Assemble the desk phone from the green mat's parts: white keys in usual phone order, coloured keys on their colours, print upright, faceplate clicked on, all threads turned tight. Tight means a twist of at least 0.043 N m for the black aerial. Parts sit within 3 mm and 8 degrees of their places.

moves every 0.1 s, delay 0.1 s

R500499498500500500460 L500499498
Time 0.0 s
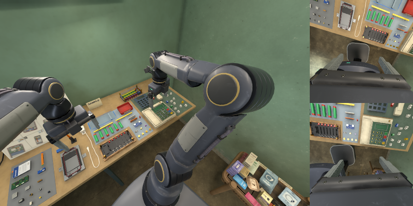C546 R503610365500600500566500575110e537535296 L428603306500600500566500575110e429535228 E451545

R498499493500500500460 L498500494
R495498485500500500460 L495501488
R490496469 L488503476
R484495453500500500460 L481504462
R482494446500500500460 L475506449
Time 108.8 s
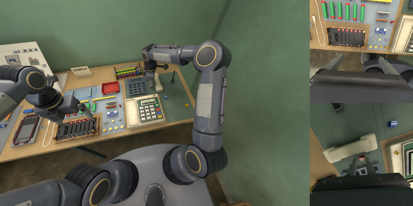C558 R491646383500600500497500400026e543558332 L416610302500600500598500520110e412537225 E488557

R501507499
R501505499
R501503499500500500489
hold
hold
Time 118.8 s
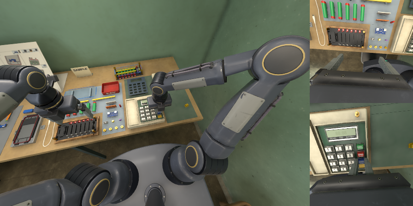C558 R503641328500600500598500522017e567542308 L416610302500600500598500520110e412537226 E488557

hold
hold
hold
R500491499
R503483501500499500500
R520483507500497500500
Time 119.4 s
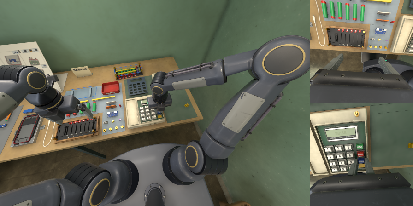C558 R503639328500600500598500522020e568541305 L416610302500600500598500520110e412537226 E488557

R540490515500494500506
R554495520500492501500
R559499521500491501500
R559505521500491500500
R556511521500491499500
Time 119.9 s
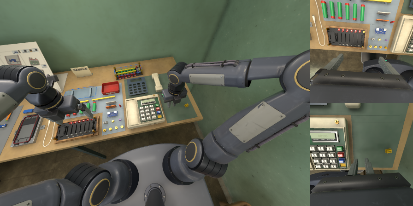C558 R526635337499600500594501533026e575538289 L416610302500600500598500520110e411537226 E488557

R547516518500493499500
R538519514500495500500e512508505
R523517508501497500500
R511512503
R503506500
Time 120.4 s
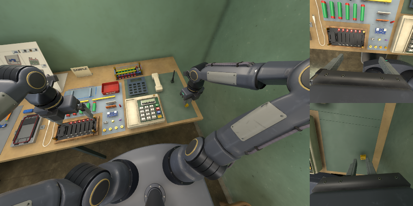C558 R545644345499600500591501542026e580540290 L416610302500600500598500520110e411537226 E488557

hold
hold
hold
hold
R500503499500499499500
R500507500500498499500
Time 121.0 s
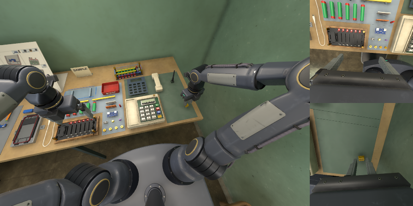C558 R546645345500600500590500543026e580541291 L416610302500600500598500520110e411537226 E488557

R500509500
R500508499
R500505499
R500502499500500500489
hold
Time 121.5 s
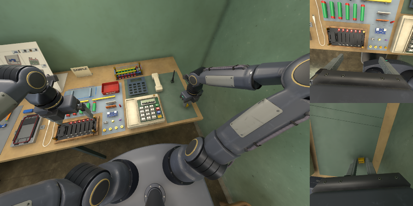C558 R546649345500600500590500544026e581542294 L416610302500600500598500520110e411537226 E488557

R500500499
hold
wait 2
R500499499
R497493498
R492485495500501500500
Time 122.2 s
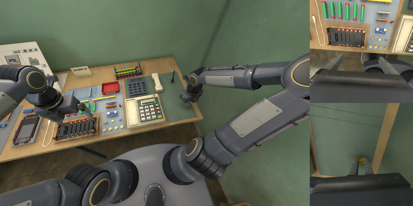C558 R546649345500600500590500544017e581542293 L416610302500600500598500520110e411537226 E488557

R479475488500503500500
R465470481500506500500
R453474475500508500500
R449483472500509500500
R446492470500509501500
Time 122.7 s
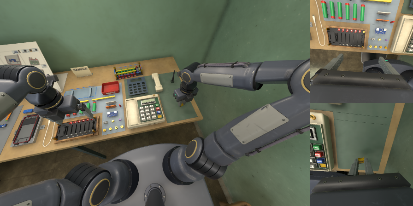C558 R529637336501600500594499535017e575537288 L416610302500600500598500520110e411537226 E488557

R447498471500509501500e492505526
R452502474500508501500
R463503480500505500500
R476505486
R488507493499501501500
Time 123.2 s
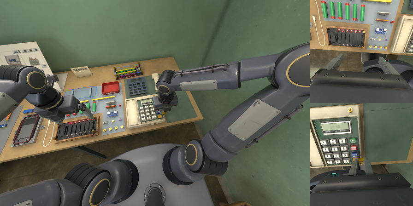C558 R506636324501600501597499523017e569539301 L416610302500600500598500520110e412537226 E488557

R496505497
hold
hold
hold
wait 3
R501502499501501500500
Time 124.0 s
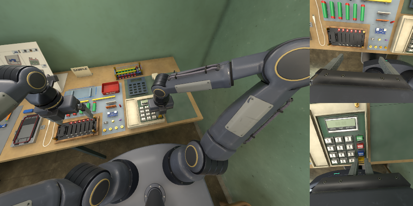C558 R504638323500600500597500523017e568540303 L416610302500600500598500520110e412537226 E488557

R501505499
R501506499500501500500
R500505499
R500503500
R500502499500500500503
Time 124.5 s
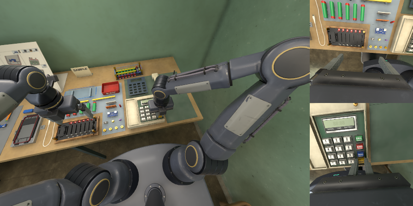C558 R504641323500600500598500521017e568541304 L416610302500600500598500520110e412537226 E488557

hold
hold
hold
hold
hold
R501492500
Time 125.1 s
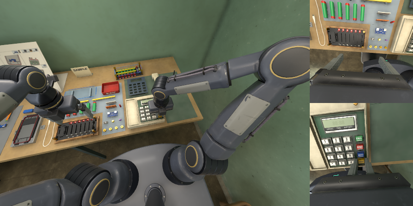C558 R504641323500600500598500521020e568541305 L416610302500600500598500520110e412537226 E488557

R500485502
R494484517
R488489533500500500512
R483494547
R481498553e486521539
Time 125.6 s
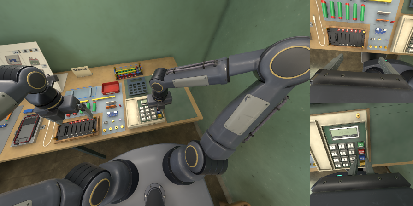C558 R500635332500600500598500521020e566543310 L416610302500600500598500520110e412537226 E488557

R480500557e484524540
R480500556501500500500e481524536
R479499557e478525534
R479500557
R480503557
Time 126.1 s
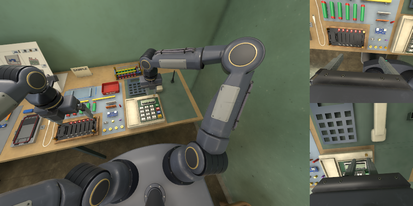C558 R490635362500600499598500521032e555556329 L416610302500600500598500520110e412537225 E488557

R481507555
R481511554
R481513552e465536524
R484513545
R487512534
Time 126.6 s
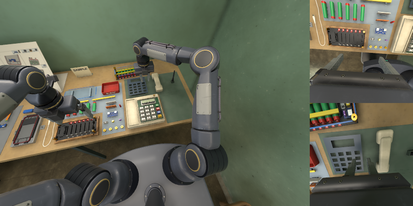C558 R480640390500600499598500521032e538573341 L416610302500600500598500520110e412537225 E488557

R492510521502500500500
R496508510
R499505504
hold
R501499499
